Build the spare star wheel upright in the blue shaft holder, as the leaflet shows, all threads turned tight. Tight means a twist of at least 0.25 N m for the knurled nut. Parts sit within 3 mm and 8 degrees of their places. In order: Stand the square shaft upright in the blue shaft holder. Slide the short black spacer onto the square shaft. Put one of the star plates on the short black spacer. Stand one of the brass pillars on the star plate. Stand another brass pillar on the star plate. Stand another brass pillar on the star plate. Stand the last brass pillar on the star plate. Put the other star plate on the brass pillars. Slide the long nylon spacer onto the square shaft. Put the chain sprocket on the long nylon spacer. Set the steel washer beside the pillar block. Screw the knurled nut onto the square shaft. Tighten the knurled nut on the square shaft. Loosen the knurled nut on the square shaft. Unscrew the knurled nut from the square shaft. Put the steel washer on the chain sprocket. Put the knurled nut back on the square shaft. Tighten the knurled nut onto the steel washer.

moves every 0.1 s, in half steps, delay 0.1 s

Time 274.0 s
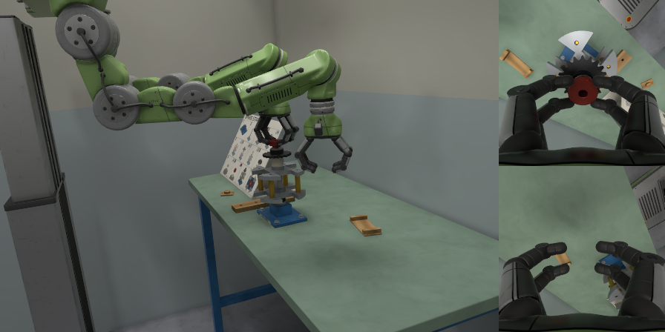C515 R541571496500600500404500527038t518473631i518527631m482527631r482473631e464520488 L515563552499600500434499576024t519521630i518481630m482482630r482521631e440517565

L494498502500616500500
L496498502500616500500
L496498502500618500500
L494498502500618500500
L496498502500618500500
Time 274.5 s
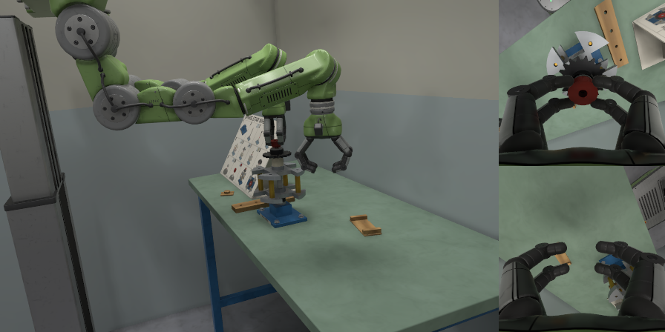C515 R541571496500600500404500527038t518473631i518527631m482527631r482473631e464520488 L515563552500600500528500596024t519521630i518481630m482482630r482521630e441520565

L496498504500618500500
L496498504500618500500
L496498504500618500500
L496498504500616500500e504504500
L496498504500616500500
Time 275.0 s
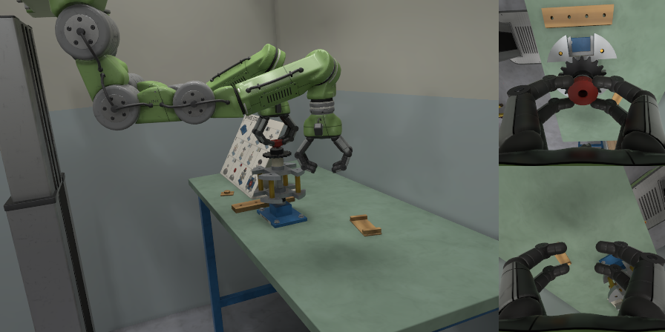C515 R541571496500600500404500527038t518473631i518527631m482527631r482473631e464520488 L514564552500600500599500516024t519521630i518481630m482482630r482521630e441524565

L496498504500616500500t500496498i500508496m500507497r500491496e504500500
L498498504500618500500t500499500i500503499m500502499r500497499
L498498504500610500500t500501500i500499500m500499500r500501500
L498498504500568500500t500502500
L498498502500524500500t500503500i500497500m500498500r500502500
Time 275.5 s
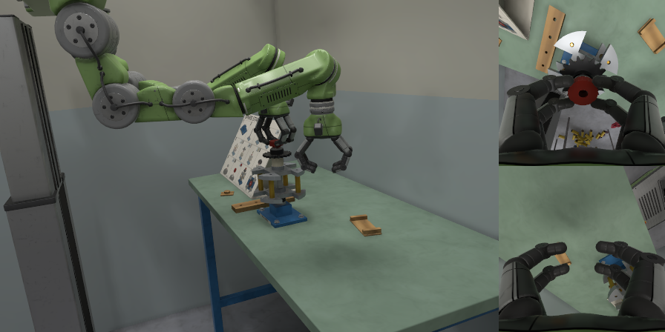C515 R541571496500600500404500526038t518473631i518527631m482527631r482473631e464520488 L515564552500600500562500422025t519522630i518481631m482481630r482522631e442526565

Lt500503500i500497500m500497500r500502500
Li500497500m500497500r500503500
L496498502498490498500m500497500r500502500
L496498502498450498500i500498500r500501500
L494498500500406500500m500498500r500499500
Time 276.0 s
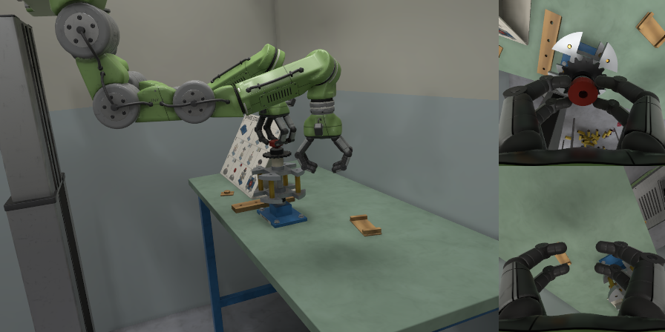C515 R541571496500600500404500526038t518473631i518527631m482527631r482473631e464520488 L515564552501600500573499431032t519525630i518477631m482477630r482525631e442526565

L494498500500386502500t500499500
L496498500500384500500
L498498500500382500500
L498498500500382500500
L496498500500384500500
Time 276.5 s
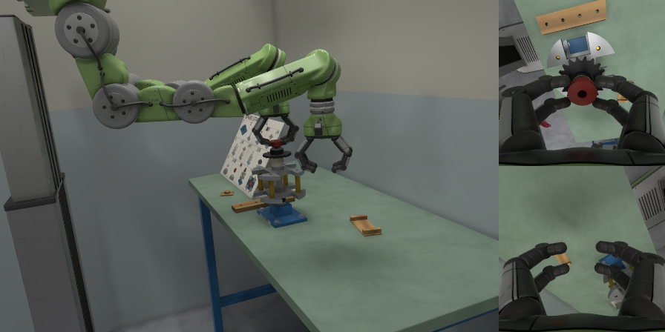C515 R541571496500600500404500527038t518473631i518527631m482527631r482473631e464520488 L515564552500600500594500534032t519524630i518476631m482476631r482524631e441521565

L496496500500382500500
L498498502500382500500
L498498502500382500500
L498498502500382500500e504486500
L498498502500384500500
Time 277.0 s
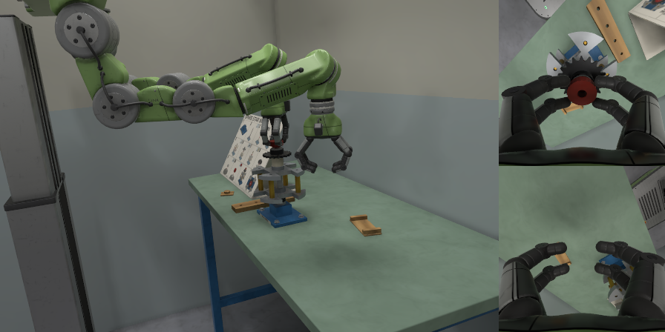C515 R541571496500600500404500527038t518473631i518527631m482527631r482473631e464520488 L515563552500600501522500598032t519524630i518476631m482476631r482524631e440516565

L498498500500384500500
L498498502500384500500
L498498502500382498500
L498498504500382498500
L496498504500382500500e504486502
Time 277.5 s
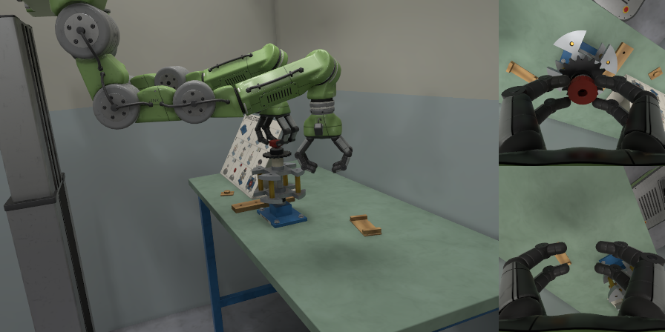C515 R541571496500600500404500527038t518473631i518527631m482527631r482473631e464520488 L515563552500600500422500562032t519524630i518476631m482476631r482524631e439511565

L496498504498384500500
L498498502498384500500e500500502
L496498502500382500500e500502500
L496498504500382500500e500502500
L496498502500382500500e500500500
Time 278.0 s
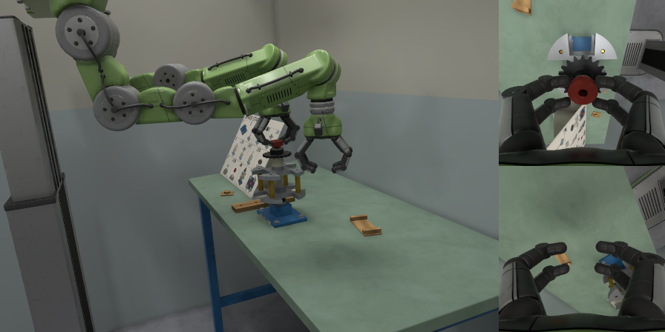C515 R541571496500600500404500527038t518473631i518527631m482527631r482473631e465520488 L515563552500600499415500448032t519524630i518476631m482476631r482524631e439508566

L494500502500382500500e500502500
L496498502500384500500t499497500i500503500m500503500r500497500e502500500
L496498502500384500500t499495500i500505500m500505500r500495500e502500500
L496498502500392500500i500505500r500495500e502500500
L496498502500432500500t500501500i500505500m500505500r500501500
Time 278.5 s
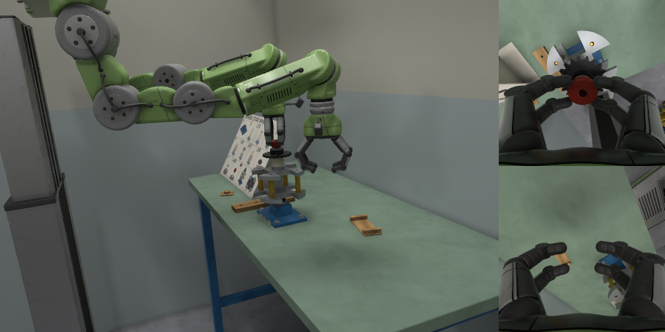C515 R541571496500600500404500527038t518473631i518527631m482527631r482473631e465520488 L515563552500600499507499400026t518522631i518480631m482479631r482520631e438509566

L496498504500476500500t500500499i500502499m500502499r500498499
Lt500497497i500505497m500505497r500494497
Lt500493497i500507496m500507496r500489495
L498498502t500494497i500506497m500505497r500491496
Lt500495498m500505498
hold
Lt500494497i500507496m500507497r500491496
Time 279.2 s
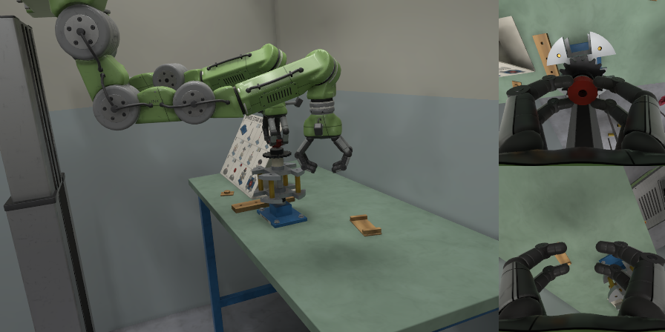C515 R541571496500600500404500527038t518473631i518527631m482527631r482473631e464520488 L515563552500600499517499401026t518522631i518481630m482481630r482521631e438509566

Li500509496m500508497r500490496
L496498502500508500500t500493497i500510495m500509496r500489495
L498498502500550500500
L498498502500594500500t500494497i500508496m500507497r500490496
L498498502500614500500i500507497m500506498r500491497
L498498502500618498500i500508496m500507497r500490496
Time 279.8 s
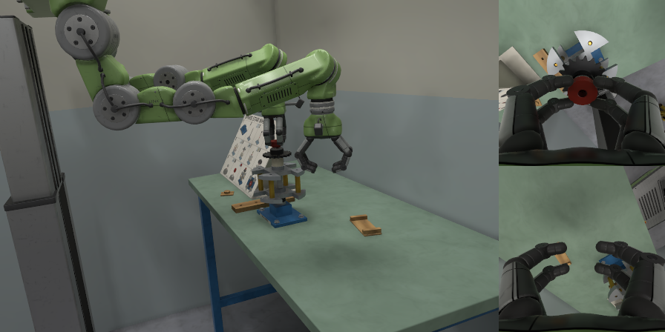C515 R541571496500600500404500527038t518473631i518527631m482527631r482473631e465520488 L515563552500600500460500408026t518522631i518481630m482481630r482521631e439511566

L498498502498618500500t501493497i500509495m500508496r500489495
L498498502500616500500i500510495m500509496
L498498502500616500500t500493497
L496498500500618500500
L498498500500618500500
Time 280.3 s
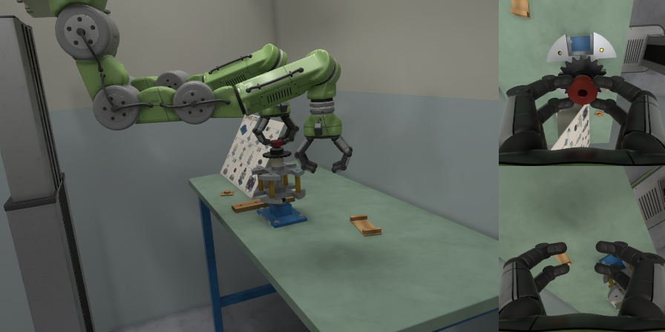C515 R541571496500600500404500527038t518473631i518527631m482527631r482473631e465520488 L515564552500600500400500496025t518522631i518480631m482481630r482520631e440515565

L496498500500618500500
L496498502500618500500
L496498502500618500500
L496498500500618500500
L496498502500616500500
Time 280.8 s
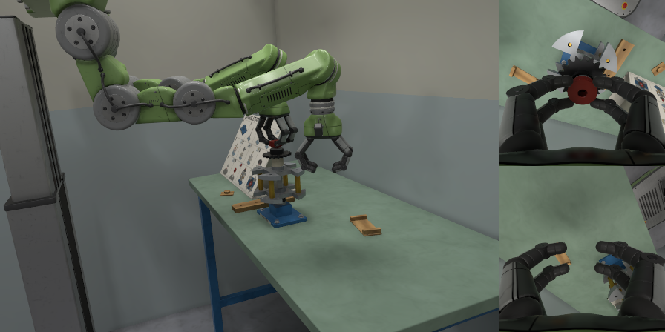C515 R541571496500600500404500527038t518473631i518527631m482527631r482473631e464520488 L515564552500600500453500588026t518522631i518480631m482481630r482520631e441519565

L494498502500616500500
L494498502500618500500
L496498502500618500500
L494498502502616500500
L494498503502618500500
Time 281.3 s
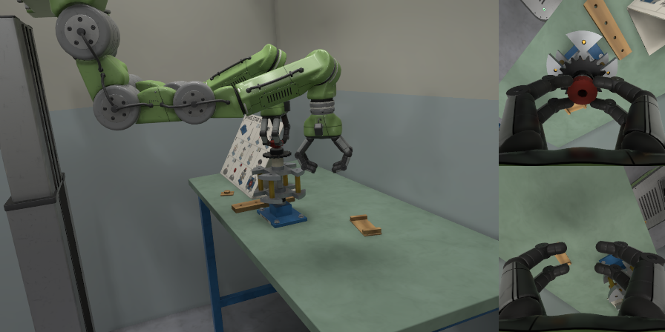C515 R541571496500600500404500527038t518473631i518527631m482527631r482473631e464520488 L515564552500600501558499581026t518522631i518480631m482481630r482520631e441523565

L496498504500618500500
L496498504500618500500
L496498504500616500500e504502502
L496498504500618500500
L496498504500618500500t500495497i500508496m500507497r500492496
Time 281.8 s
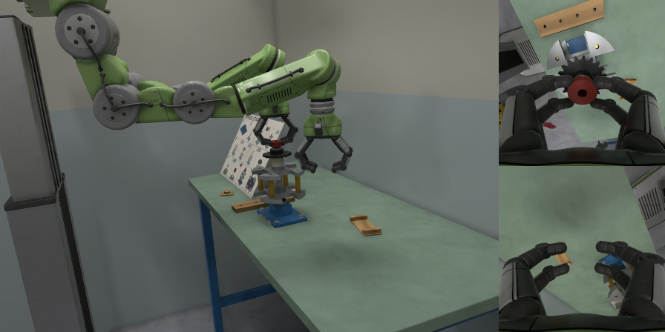C515 R541571496500600500404500527038t518473631i518527631m482527631r482473631e464520488 L515564552500600500599500483026t518522631i518480631m482481630r482520631e442525565

L496498504500616500500t500498499i500503499m500502499r500497499e504504500
L498498504500608498500t500501500i500499500m500499500r500501500
L498498504500568498500t500502500
L496498504500524500500t500503500i500497500m500498500r500502500
Lt500503500i500497500m500497500r500502500
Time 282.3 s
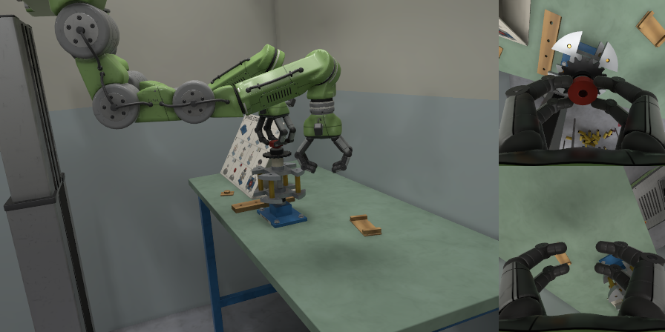C515 R541571496500600500404500526038t518473631i518527631m482527631r482473631e464520488 L515564552501600500561500421029t518524631i518479631m482480630r482522631e442527565

Lr500502500
L496498502500490500500
L496498500500450500500i500499500
L496498500500406500500
L496498500500386500500t500499500i500499500m500499500
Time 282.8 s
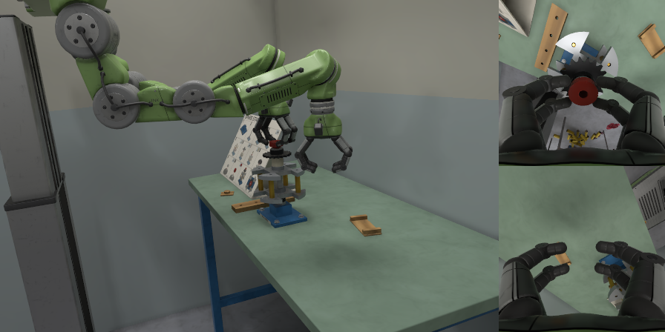C515 R541571496500600500404500526038t518473631i518527631m482527631r482473631e464520488 L515564552500600500586500448033t518526631i518477631m482477630r482524631e442525565

L496498500500384500500
L496498500500384498500
L496498500500384498500t500499500
L498498500500384500500
L498498500500382500500
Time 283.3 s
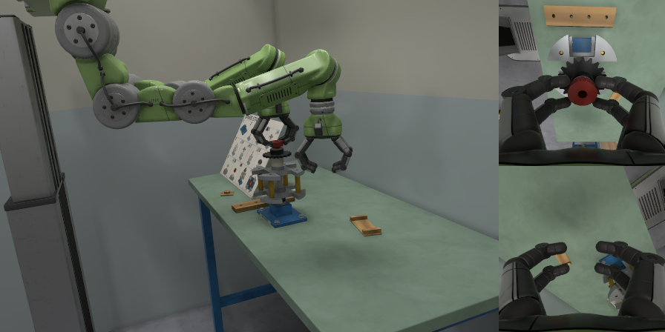C515 R541571496500600500404500527038t518473631i518527631m482527631r482473631e464520488 L515564552500600501584499554033t518525631i518476631m482476630r482524631e440520565

L498498500500382500500
L498498500498384500500
L498498502498384500500
L498498502500382500500
L498498502500384500500e504486500
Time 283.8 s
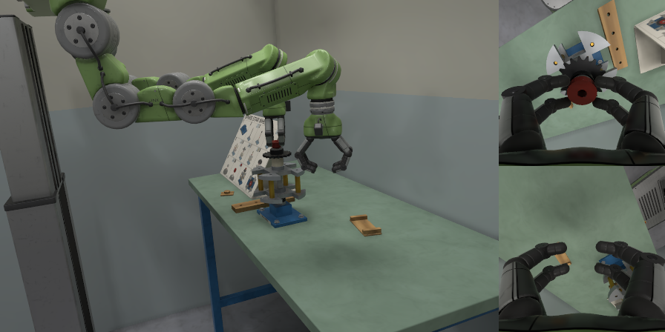C515 R541571496500600500404500527038t518473631i518527631m482527631r482473631e464520488 L515564552499600500489500599032t518524631i518476631m482476630r482524631e440514565

L498498502500384500500
L498498502500382500500
L498498502500382498500
L496498504500384498500
L496498504500382500500e500490502
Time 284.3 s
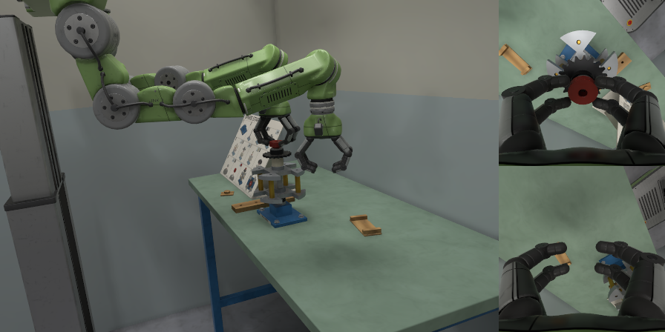C515 R541571496500600500404500527038t518473631i518527631m482527631r482473631e464520488 L515564552500600500406500534032t518524631i518476631m482476630r482524631e439509565

L496498502500382500500e504498502
L496498502500384500500e502502502
L496498502498384500500e502502502
L496500504500384500500e502502502
L496498504500382500500e500500500
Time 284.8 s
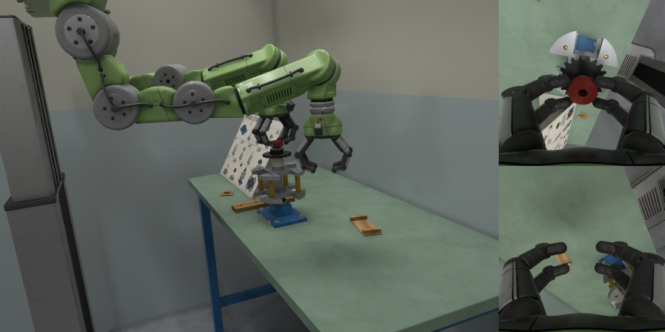C515 R541571496500600500404500527038t518473631i518527631m482527631r482473631e465520488 L515564552500600499421499439032t518524631i518476631m482476630r482524631e439509566

L496498502500382498500i500503500m500503500r500497500e502500500
L496498502500382498500i500505500m500505500r500494500e502502500
L496498502500392500500i500505500
L496498502500432500500i500505500m500505500r500499500
Li500501499m500505500
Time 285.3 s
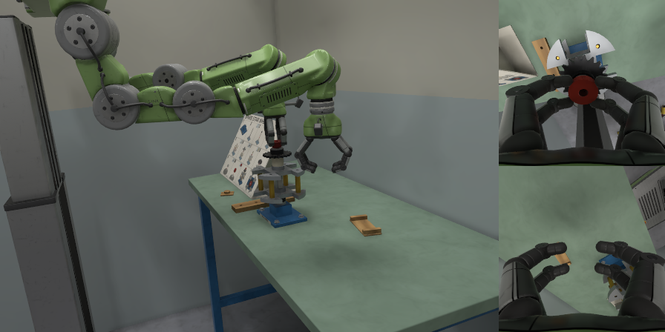C515 R541571496500600500404500527038t518473631i518527631m482527631r482473631e464520488 L514564552500600500513499401028t518525631i518480631m482481630r482520631e438509566

Lm500505500
L498498500500500500500m500502500r500501499
Lt500496498i500505498m500503498r500494497
Lt500493497i500509497m500507496r500490496
Lt500491496i500512495m500510494r500487494
L498498502t500492497r500488495
L498498502500508500500
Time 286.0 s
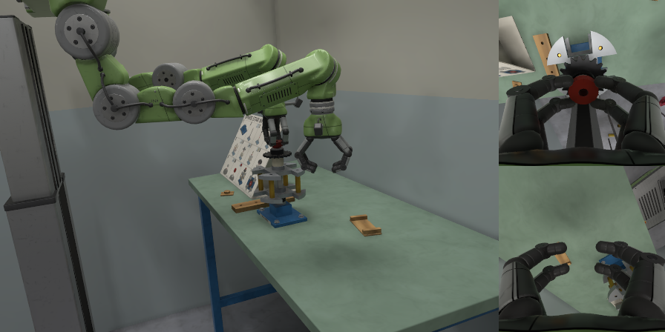C515 R541571496500600500404500527038t518473631i518527631m482527631r482473631e465520488 L515564552500600500517500402027t518524631i518481630m482483631r482520631e438508566

L498498502500550500500
Re504498500 L498498502500594500500t500493497i500510496m500509495r500490496e508520501
L500498502500614500500t500494498i500509497m500508496r500491497
L500498500500618500500t500493497i500511496m500509495r500490496
L498498500500616500500i500512495m500510494r500489495
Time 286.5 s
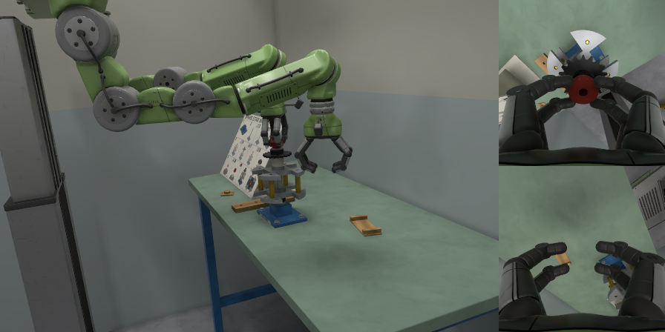C515 R541571496500600500404500527038t518473631i518527631m482527631r482473631e464520488 L515564552501600500450500414027t518523631i518480631m482483631r482520631e439512566

L498498500500618500500m500511493
L498498500500618500500
L496498500500618502500
L496498500500618500500
L496498500500616500500
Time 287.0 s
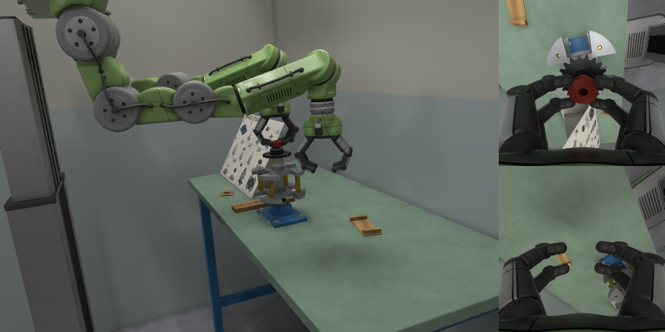C515 R541572496500600500404500527038t518473631i518527631m482527631r482473631e464520488 L515564552500600499400500507027t518523631i518480631m482484631r482520631e440516566

L494498500502616500500
L494498500502618500500
L494498502500618500500
L494498502500616500500
L496498502500616500500
